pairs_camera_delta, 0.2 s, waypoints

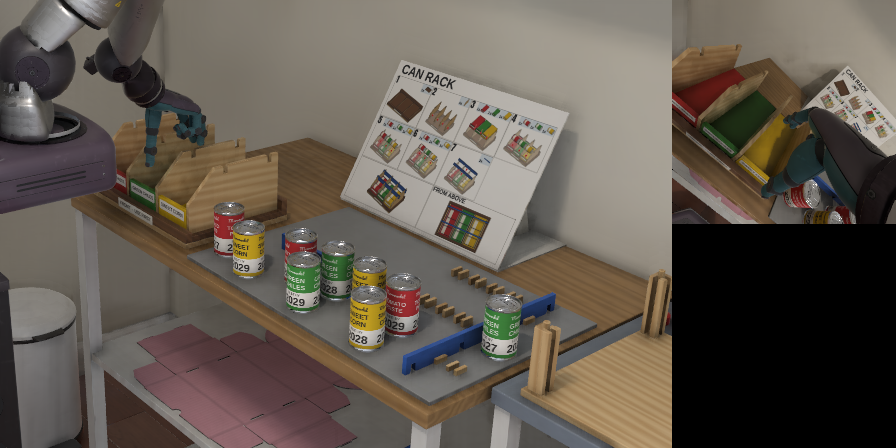R -290 -135 2006, 3 88 48, 61 -39 69, 96, tips 15 -12 123, 23 105 124, 6 106 125, -9 39 69, -21 38 63. Base. Camera 1662, 4 -92 -39

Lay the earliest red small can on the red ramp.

position x=+4 y=+2 z=-3 rotation rx=+0.0 ry=-2.8 rz=-1.2 grip=-17 thumb thumb_x=+0 thumb_y=+17 thumb_z=+2 index index_x=+0 index_y=-12 index_z=+1 middle middle_x=+0 middle_y=-12 middle_z=+0 ring ring_x=-1 ring_y=+1 ring_z=-3 little little_x=+0 little_y=+1 little_z=-3 | base forward=+0 left=+0 turn_left=+0.0
